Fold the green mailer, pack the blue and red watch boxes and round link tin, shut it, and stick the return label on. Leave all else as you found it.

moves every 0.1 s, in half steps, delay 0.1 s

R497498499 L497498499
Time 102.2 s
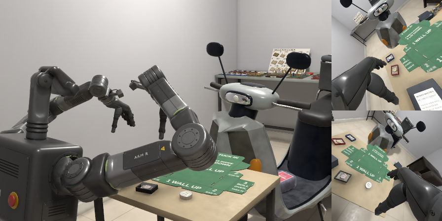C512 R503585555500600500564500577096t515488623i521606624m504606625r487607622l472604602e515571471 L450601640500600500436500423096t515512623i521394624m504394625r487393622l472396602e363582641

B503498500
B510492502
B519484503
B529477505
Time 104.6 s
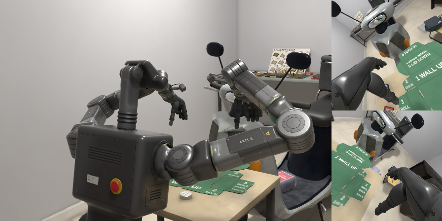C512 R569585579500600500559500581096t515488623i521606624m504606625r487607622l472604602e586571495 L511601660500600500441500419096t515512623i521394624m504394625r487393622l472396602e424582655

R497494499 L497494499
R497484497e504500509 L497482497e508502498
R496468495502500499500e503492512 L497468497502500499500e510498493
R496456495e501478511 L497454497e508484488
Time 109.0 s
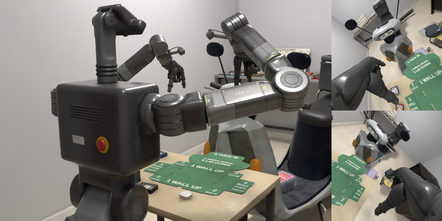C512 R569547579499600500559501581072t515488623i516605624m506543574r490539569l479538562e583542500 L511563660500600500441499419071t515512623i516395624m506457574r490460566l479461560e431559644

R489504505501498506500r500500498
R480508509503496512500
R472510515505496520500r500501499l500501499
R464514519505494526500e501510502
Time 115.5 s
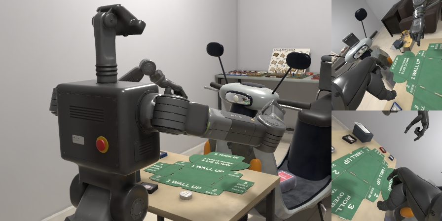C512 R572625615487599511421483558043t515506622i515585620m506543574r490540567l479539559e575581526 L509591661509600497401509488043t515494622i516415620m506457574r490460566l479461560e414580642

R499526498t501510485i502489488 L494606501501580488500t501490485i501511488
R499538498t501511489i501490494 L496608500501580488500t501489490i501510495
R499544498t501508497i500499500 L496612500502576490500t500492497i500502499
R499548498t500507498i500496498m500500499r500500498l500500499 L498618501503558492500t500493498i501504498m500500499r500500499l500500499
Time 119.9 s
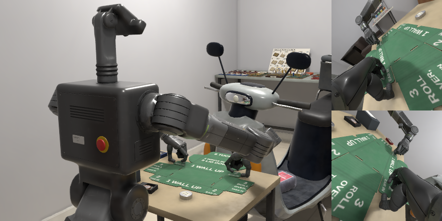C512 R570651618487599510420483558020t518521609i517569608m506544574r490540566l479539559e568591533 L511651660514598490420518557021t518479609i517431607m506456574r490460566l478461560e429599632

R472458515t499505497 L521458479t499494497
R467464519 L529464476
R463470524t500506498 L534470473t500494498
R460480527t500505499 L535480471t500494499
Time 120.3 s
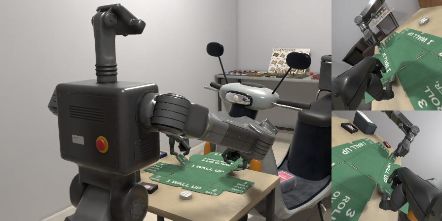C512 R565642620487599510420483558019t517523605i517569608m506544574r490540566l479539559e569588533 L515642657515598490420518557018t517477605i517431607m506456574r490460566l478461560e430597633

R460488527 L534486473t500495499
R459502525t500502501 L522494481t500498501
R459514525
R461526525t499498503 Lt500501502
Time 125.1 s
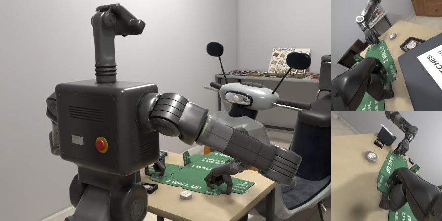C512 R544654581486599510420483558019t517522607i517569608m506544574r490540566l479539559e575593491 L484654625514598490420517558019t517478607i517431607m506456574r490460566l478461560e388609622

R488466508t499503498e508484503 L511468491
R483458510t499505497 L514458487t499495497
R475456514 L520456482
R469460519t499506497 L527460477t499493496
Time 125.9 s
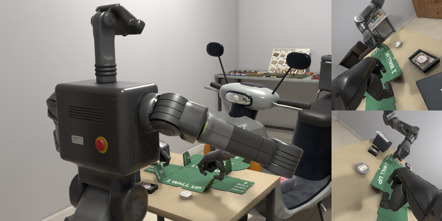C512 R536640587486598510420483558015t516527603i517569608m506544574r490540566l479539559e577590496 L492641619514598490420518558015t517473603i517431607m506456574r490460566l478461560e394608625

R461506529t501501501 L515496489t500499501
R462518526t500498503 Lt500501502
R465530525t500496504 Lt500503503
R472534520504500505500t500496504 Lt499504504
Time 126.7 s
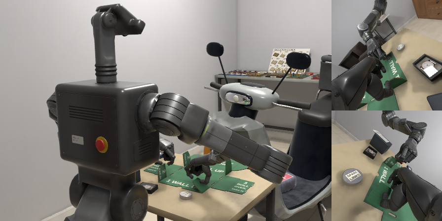C512 R524650595480597514421476557017t517524607i517569608m506544574r490540566l479539559e572598503 L495639617515598489420518558015t517474605i517431607m506456574r490460566l478461560e396608625

R500510500 L525516482
L533528476t500505504
L533540476t500507504
Rt500499500 L527538481496500495500t500505502
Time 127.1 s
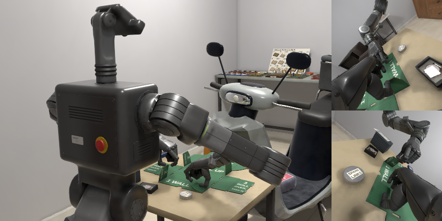C512 R524652595480597514421476557017t517524607i517569608m506544574r490540566l479539559e572599503 L500643613514598489420517558018t517477608i517431607m506456574r490460566l478461560e401611624

L517534488492500488500
L507534492492500488500t500501500
R500500500 L503530497t500499499
L501520497t500498499
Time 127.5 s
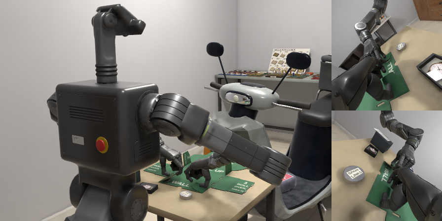C512 R524652595480597514421476557017t517524606i517569608m506544574r490540566l479539559e572598503 L503650611520597485422525557021t517479609i517431607m506456574r490460566l478461560e401615620

Rt499499501 Lt500498499
R498484501498500496500 L501488497503500503500t500497499
R498458501493500490500 L502460499507500510500
R506438495493500490500t499499500 L494438505507500510500t501498499
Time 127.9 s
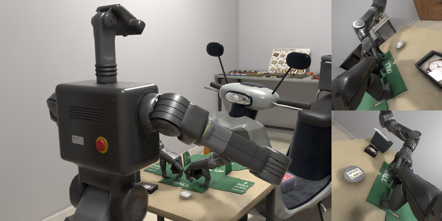C512 R524650595482598513421478557018t517524607i517569608m506544574r490540566l479539559e573596505 L503650610518597487421523557018t516477607i517431607m506456574r490460566l478461560e403614621

R518434487t500500499 L480432514e492466530
R529438478t500501499 L468440521
R535448471 L462448526500500500500
R527466477 L469466519
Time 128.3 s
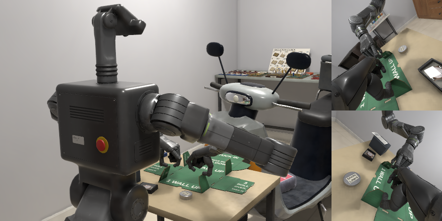C512 R529637592486598511420482558018t516524606i517569608m506544574r490540566l479539559e577589500 L499637614515598489420518558017t517476606i517431607m506456574r490460566l478461560e398608626

R512484488 L484484509
hold
hold
hold
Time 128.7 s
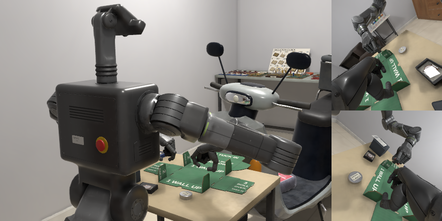C512 R532634590486598510420482557017t517524606i517569608m506544574r490540566l479539559e577588498 L496634616515598489420518558017t517475606i517431607m506456574r490460566l478461560e397607627

L499498498
R513496499 L506494499503500501500
R566492494 L538480502514498502500
R615488491 L566472505526498504500
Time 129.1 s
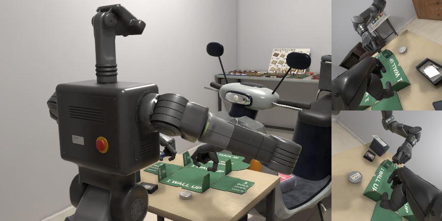C512 R534634590486598510420482557017t517524606i517569608m506544574r490540566l479539559e578587497 L497633616514599491420517558017t517476606i517431607m506456574r490460566l478461560e401606628

R627490490e508478488 L575486505527498505500
R615498491 L566514505521498503500
R596516493 L551548505516500501500
R581542494 L537576503513500500500
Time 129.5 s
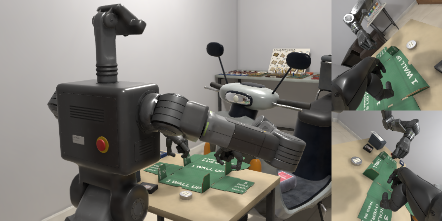C512 R561633588485598511420482557017t517524606i517569608m506544574r490540566l479539559e579585496 L512634618511599508419504559017t517476606i517431607m506456574r490460566l478461560e415606629

R562580496 L523592503
R547602496 L513594500504500498500
R523584498 L504572500
R504548500 L499542498502500499500
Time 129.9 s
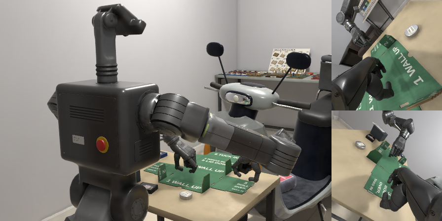C512 R574652587485598510420482557017t517524606i517569608m506544574r490540566l479539559e576592501 L518654619511599513419501559017t517476606i517431607m506456574r490460566l478461560e418611624

R491518504e499502507 L497516499
R486504508
R485502511 Lt500500501i500499502
R485500511t501500501 Lt500499501i500500501
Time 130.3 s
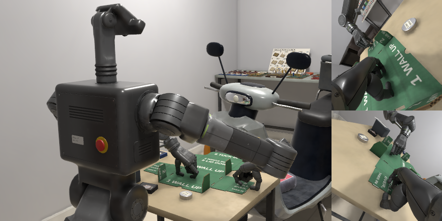C512 R572654588486598510420482557017t516524606i517569608m506544574r490540566l479539559e575592503 L518655619511598514419501559017t517476605i517431606m506456574r490460566l478461560e418612624

R486492508 Lt500496500i500503500m500500498r500500498l501500498
R484484509 Lt500494500i500505500m500500497r500500497
R483474510 Lt500495500m500500497l501499497
R481464511t501503498 Li500501501m500500497r500500497
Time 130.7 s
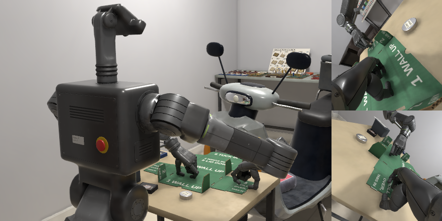C512 R571653589486598510420483558020t517522608i517569608m506544574r490540566l479539559e576592503 L518655619511598514419501559012t517473604i518435605m506456572r490460564l479461558e418612624

R479460512 Lt501500501i500498502m500500497r500500497l501500498
R476460515t500504497 Lt500501501i499497502m500500497l500500498
R472464520t500505497 Lt500502502i499496503m500500497r500499498l500500498
R474470516501500502500 Lt500502502i499495503m500500499
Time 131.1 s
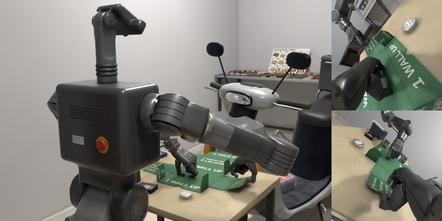C512 R568645591486598510420483558020t518522607i517569608m506544574r490540566l479539559e577589503 L518655619511598514419501559010t517472604i518437605m506456568r490460561l479460555e418612624

R504484494506500508500t500505498 Lt501503502m500500501r500499500l500500501
R534502473508500514500t500505499 Lm500500503r500500502
R542530467509500516500t500500501 L496512500m500500503l501500502
R528548479511500515500t500498502 Lm500500503r500500502l501500502
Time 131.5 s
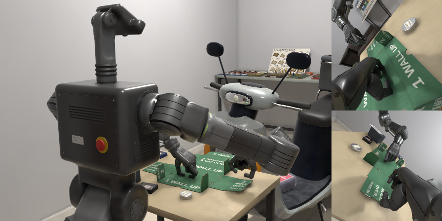C512 R571644589480597515422475557014t517527605i517569608m506544574r490540566l479539559e576591500 L518655619512598513419501559010t517471604i518436605m506456569r490459562l478460556e418612624

R500546500510500513500 Lr500500502
R477526517508500512500e488520517 Li499495503m500500502
R467504524508500514500e491514515 Ll500501501
R467486524510500513500e494510507
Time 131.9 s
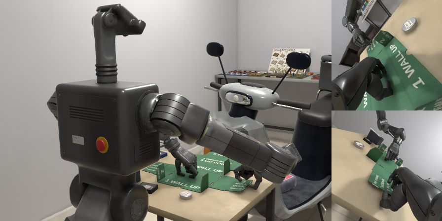C512 R570652589470593521425463555017t517524607i517569608m506544574r490540566l479539559e573596503 L518655619511598514419501559011t517472604i518436605m506457572r490459564l479460557e418612624

R467468524509500511500t499500500 Lr500500501
R465452525506498508500 Lm500500501
R460438527t499501499
R451438533t499502499
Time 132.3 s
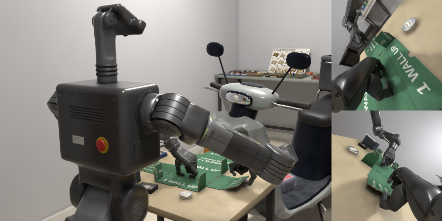C512 R565644593464589527428455552019t517523607i517569608m506544574r490540566l479539559e574595502 L518655619511598514419501559013t517474605i518435605m506457573r490460565l479461558e418612624

R445444538499500498500
R443450539495500494500
R442460542494500492500e507480525
R446466540493500490500t500502500
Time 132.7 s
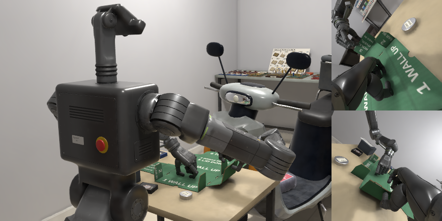C512 R554633601466591524426458553018t516524606i517569608m506544574r490540566l479539559e575592506 L518655619511598514419501559013t517474605i518434605m506457573r490460565l479461558e418612624

R472462520492500488500
R505454496491500489500t501501501 L496510500
R537450474490502487500 L496496500
R545454468492500486500 L496484500
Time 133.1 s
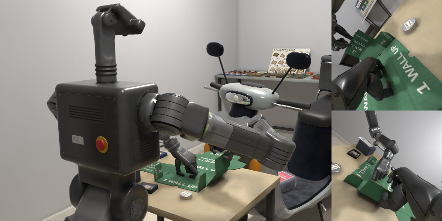C512 R551625603474595518423468555017t517525607i517569608m506544574r490540566l479539559e578586507 L518655619511598513419501559013t517473605i518434606m506457573r490460565l479461558e418611624

R529470478494500492500 L497482499t500501501l500500501
R508488490t500499500 Lt500501500i500498500m500500501r500500501l500500502
Li500499500
Lm500500501r500500501
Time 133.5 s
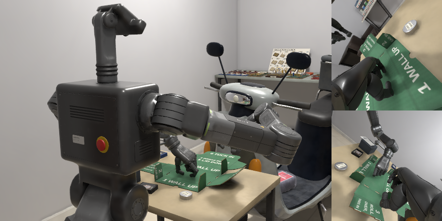C512 R557620599479597515422474557017t517524607i517569608m506544574r490540566l479539559e579583505 L518653619511599514419501559016t517475606i517430608m506457574r490460566l478461560e418611624

hold
L497498499
Rt500499501i500502503m500500501
Rt501494509i500510511m499501513
Rt501481517i501523517m499512534
Rt500471515i505530513m499542547
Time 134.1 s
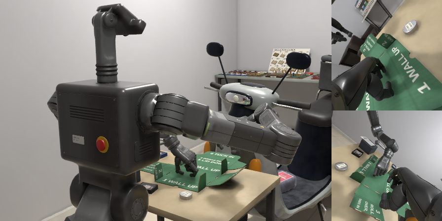C512 R557620599479597515422474557030t518517616i517581620m505544589r490540566l479539559e579583505 L517652619511599514419501559016t517475606i517430608m506457574r490460566l478461560e418611624

Rt498472508i506522506m501555536
Rt498481500i505512499m501549516
Rt498491499i503504499m501528502
hold
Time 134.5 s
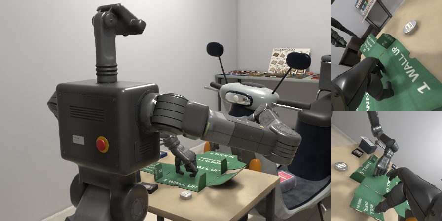C512 R557620599479597515422474557096t516489623i523602625m506602626r490540566l479539559e579583505 L517653619511599514419501559016t517475606i517430608m506457574r490460566l478461560e418611624

hold
R465504514501500488500t500502501i500498501m500498500 L498436501
R431514527503500477500t500508501i500491501m500491500e501494522 L496382502
R417518534503500472500t500511501i500489501m500488500 L484394509495500498500
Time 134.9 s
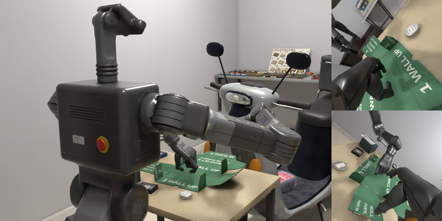C512 R550622602486598516420480556096t515490623i524601626m506603625r490540566l479539559e579582507 L518641619511598514419501559016t517475606i517430608m506457574r490460566l478461560e419607628

R422522531501502473500t500511501m500495500 L464444521488500499500
R433528526501502478500t500511502i500498500m500498500r500500499 L426476549484500499500
R442538522502502479500t500496499m500498500r500500499 L390486572481500498500
R451548518503502483500t500497498i500498500m500495500r500500499 L368492587480500496500
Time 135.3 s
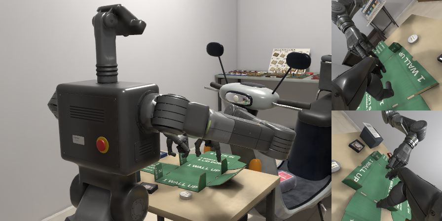C512 R536630609506598516418495557081t515499625i524594626m506595625r490540566l479539559e578583515 L500632631513599502419510558016t517475606i517430608m506457574r490460566l478461560e405603631

R458556515503500488500t500498499r500500501 L367498585481500498500
R466570511500500491500t500503500 L383516576484500499500
R474574510t500505501i500499500m500497500r500501500 L405540561488500499500
R483564506501500497500t500520500i500491500m500490499r500500497l500500498 L424578550491500500500
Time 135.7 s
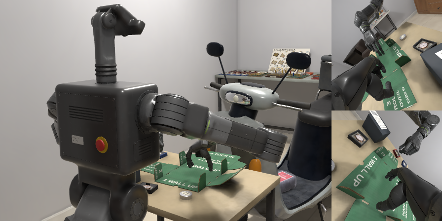C512 R530643611511598516418499558076t515500625i524592626m506591625r490540566l479539559e574590520 L478636644515599492419517557016t517475606i517430608m506457574r490460566l478461560e387600629

R491544500t499500500i500501500m501500500r500500499l500500501 L441602538
R497532499t500509500i500495500m500496500r500500499l500500499e495508503 L465590520
R497524499t500491499i500505499m500506500r500500501l500500501 L489554505
R501516497499500498500m500504500r500500501 L506522493
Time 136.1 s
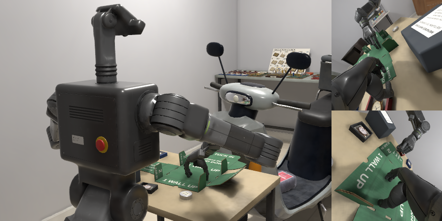C512 R528649612511598518418499557064t515509625i524587626m506587625r490540565l479539559e572592521 L470654650515598489420518556016t517475606i517430608m506457574r490460566l478461560e385604625

Rt500492499i500506500 L513506490
Rt500494499i501506500 L515502489t500501501
R503514497t500498500i501506500 L514500492
L512494492
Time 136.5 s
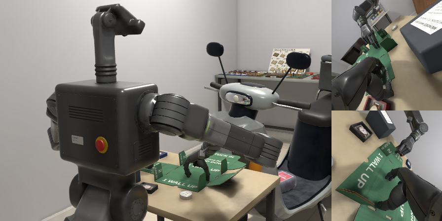C512 R528650612511598518418498557075t515501624i523590625m506592625r490540566l479539559e572592520 L472654648514598490419517556018t518476606i517430608m506457574r490460566l478461560e386605625

Rt500501500i502506500 L512486492
L514474492497502499500t499498500
Ri502507500 L515462489t499497499
Ri502508500 L520458486t499496498
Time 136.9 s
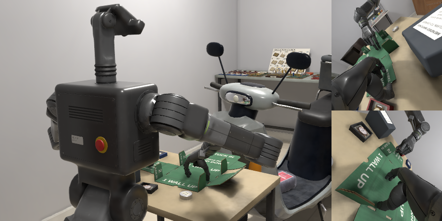C512 R528650612510598518418498557074t515502624i523589625m506592625r490540566l479539559e572592520 L473650648514598490420518557021t518480609i517430608m506457574r490460566l478461560e386604626

L525460482t499494497
Ri502509499 L529464478t498493496
Ri502510499 L529470478t498492496e508494507
L505486496495500494500t498492497e495496503
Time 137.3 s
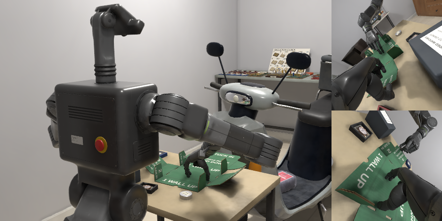C512 R528649612511598518418498557074t515502624i523589626m506592625r490540566l479539559e572592520 L477642645515598490420518557019t517478605i517430608m506457574r490460566l478461560e387602627

Ri502510499 L473508519490500487500t499493499e481500491
L462534528488500483500t500498501
L471550522489500485500t501502502
Ri502504499 L496548502490500487500t501504502
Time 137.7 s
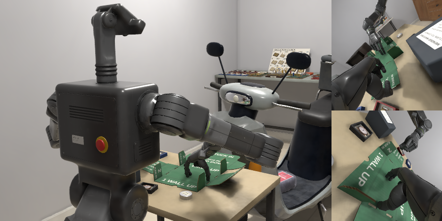C512 R528650612511598518418498558077t515502624i524596625m506592625r490540566l479539559e572592520 L472648649524595482422530555014t516473606i517430608m506457574r490460566l478461560e385604625

Ri502503499 L520528486492500486500
Ri502502499 L532506479492500486500
Ri502501499 L534488478492500486500
Ri502500500 L530470480492500488500
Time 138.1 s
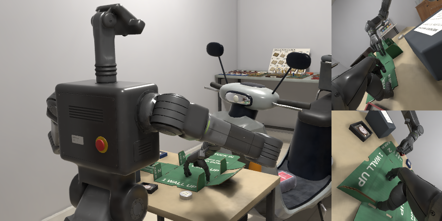C512 R528650612511598518418499558077t515501624i524596624m506592625r490540566l479539559e572592521 L477650645534591476426542552017t517476607i517430608m506457574r490460566l478461560e388608622

Ri502499500 L525454482494500492500
Ri502498501 L529440478496500495500
Rt501501501 L536436473
Ri502497501 L545442468502500504500
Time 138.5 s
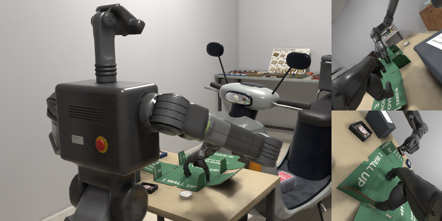C512 R528650612511598518418499558078t515501624i524595625m506592625r490540566l479539559e572592521 L484639640538589473427546551017t517476607i517430608m506457574r490460566l478461560e389608623

L550450466505500506500
Ri501496501 L557462461506500508500e529488520
Rt500504500i500495501m500498500 L557468461507500510500
Rt500510501i499492501m500495500r500500498l500500498 L529462478508500512500
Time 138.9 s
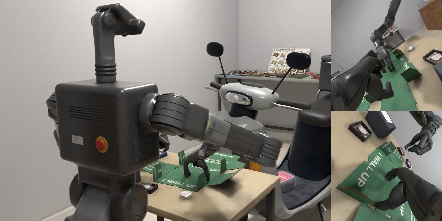C512 R528650612511598518418499558077t515501625i524595625m506591625r490540566l479539559e572592521 L496630632531593478425538553017t517476607i517430608m506457574r490460566l478461560e395606627

R502512495t501518500i499489501m500491499r500500497 L495452503509500511500
R502498495t501519500i500488501l501500497 L465450525510500513500
R503486497t502514500i500489501m500497500r500500497 L454454534508500514500
R504484498t501502499i500496500m500502500r500500497l501501498 L467470524506500508500
